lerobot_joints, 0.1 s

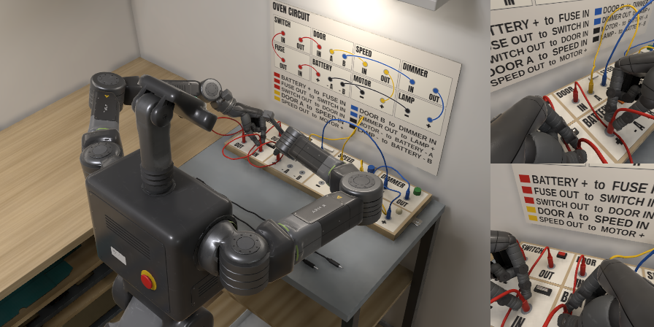R joints 90 13 -98 85 48 -45 103, 564 129 63, -3 57 -82, 100 1 -3, 0, tips 17 35 125, 16 53 126, 6 44 66, -10 41 59, -21 40 54. L joints 95 55 -105 84 129 -35 -3, 566 209 59, -18 -53 -83, -94 34 -1, 0, tips 18 -36 125, 16 -54 126, 6 -44 66, -10 -41 60, -21 -41 54. Torso joints 225. Base. Camera -477 -747 1186, 54 53 -65, 67 -74 -5
{"right_j1.pos": 90.4, "right_j2.pos": 12.9, "right_j3.pos": -97.5, "right_j4.pos": 85.4, "right_j5.pos": 48.4, "right_j6.pos": -44.7, "right_j7.pos": 103.5, "right_grip.pos": 0, "right_thumb_x.pos": 17.2, "right_thumb_y.pos": 35.5, "right_thumb_z.pos": 125.4, "right_index_x.pos": 16.4, "right_index_y.pos": 52.7, "right_index_z.pos": 126.0, "right_middle_x.pos": 6.3, "right_middle_y.pos": 43.9, "right_middle_z.pos": 66.2, "right_ring_x.pos": -10.2, "right_ring_y.pos": 41.1, "right_ring_z.pos": 59.1, "right_little_x.pos": -21.3, "right_little_y.pos": 40.3, "right_little_z.pos": 53.7, "left_j1.pos": 95.1, "left_j2.pos": 55.1, "left_j3.pos": -104.9, "left_j4.pos": 83.7, "left_j5.pos": 129.2, "left_j6.pos": -34.9, "left_j7.pos": -3.4, "left_grip.pos": 0, "left_thumb_x.pos": 17.5, "left_thumb_y.pos": -36.2, "left_thumb_z.pos": 125.2, "left_index_x.pos": 16.3, "left_index_y.pos": -53.6, "left_index_z.pos": 125.8, "left_middle_x.pos": 6.2, "left_middle_y.pos": -43.7, "left_middle_z.pos": 66.1, "left_ring_x.pos": -9.8, "left_ring_y.pos": -40.9, "left_ring_z.pos": 59.6, "left_little_x.pos": -21.4, "left_little_y.pos": -40.7, "left_little_z.pos": 53.7, "t1.pos": 225.0, "forward.pos": 0.0, "left.pos": 0.0, "turn_left.pos": 0.0}

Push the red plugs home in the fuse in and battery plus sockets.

{"right_j1.pos": 90.7, "right_j2.pos": 12.7, "right_j3.pos": -98.0, "right_j4.pos": 85.4, "right_j5.pos": 49.3, "right_j6.pos": -45.5, "right_j7.pos": 103.3, "right_grip.pos": 0, "right_thumb_x.pos": 15.2, "right_thumb_y.pos": 37.5, "right_thumb_z.pos": 123.9, "right_index_x.pos": 15.9, "right_index_y.pos": 55.2, "right_index_z.pos": 125.5, "right_middle_x.pos": 6.3, "right_middle_y.pos": 43.9, "right_middle_z.pos": 71.3, "right_ring_x.pos": -10.2, "right_ring_y.pos": 41.1, "right_ring_z.pos": 62.1, "right_little_x.pos": -21.3, "right_little_y.pos": 40.3, "right_little_z.pos": 55.7, "left_j1.pos": 94.7, "left_j2.pos": 55.0, "left_j3.pos": -105.4, "left_j4.pos": 83.7, "left_j5.pos": 128.8, "left_j6.pos": -34.7, "left_j7.pos": -3.5, "left_grip.pos": 1, "left_thumb_x.pos": 14.9, "left_thumb_y.pos": -44.3, "left_thumb_z.pos": 122.7, "left_index_x.pos": 17.3, "left_index_y.pos": -46.3, "left_index_z.pos": 123.4, "left_middle_x.pos": 6.2, "left_middle_y.pos": -43.7, "left_middle_z.pos": 66.0, "left_ring_x.pos": -9.9, "left_ring_y.pos": -40.6, "left_ring_z.pos": 60.1, "left_little_x.pos": -21.1, "left_little_y.pos": -40.7, "left_little_z.pos": 53.6, "t1.pos": 223.5, "forward.pos": 0.0, "left.pos": 0.0, "turn_left.pos": 0.0}
